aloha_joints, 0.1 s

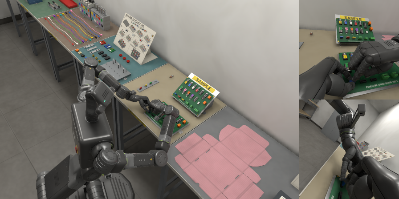R joints 67 0 -51 72 96 -73 -54, 446 180 48, -13 42 -90, -29 85 44, 0, tips 21 44 80, 17 48 125, 6 44 74, -10 40 66, -22 38 60. L joints 107 78 -116 140 27 -45 128, 435 195 39, 27 -64 -72, -92 -39 0, 0, tips 16 -40 124, 16 -57 126, 6 -44 67, -10 -42 59, -22 -40 54. Torso joints 217. Base. Camera -55 -916 1346, 29 65 -70, 93 -36 5
[1.862, 1.363, -2.031, 2.437, 0.470, -0.781, 2.230, 0.00, 0.016, -0.040, 0.124, 0.016, -0.057, 0.126, 0.006, -0.044, 0.067, -0.010, -0.042, 0.059, -0.022, -0.040, 0.054, 1.162, -0.008, -0.887, 1.262, 1.683, -1.268, -0.943, 0.00, 0.021, 0.044, 0.080, 0.017, 0.048, 0.125, 0.006, 0.044, 0.074, -0.010, 0.040, 0.066, -0.022, 0.038, 0.060, 0.217, 0.000, 0.000, 0.000]

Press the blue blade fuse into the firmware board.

[1.864, 1.365, -2.029, 2.435, 0.475, -0.775, 2.225, 0.00, 0.016, -0.044, 0.123, 0.017, -0.049, 0.124, 0.006, -0.044, 0.067, -0.010, -0.042, 0.059, -0.021, -0.040, 0.054, 1.144, -0.012, -0.904, 1.247, 1.666, -1.264, -0.961, 0.00, 0.022, 0.044, 0.081, 0.017, 0.049, 0.125, 0.006, 0.043, 0.075, -0.010, 0.040, 0.066, -0.022, 0.038, 0.060, 0.216, 0.000, 0.000, 0.000]
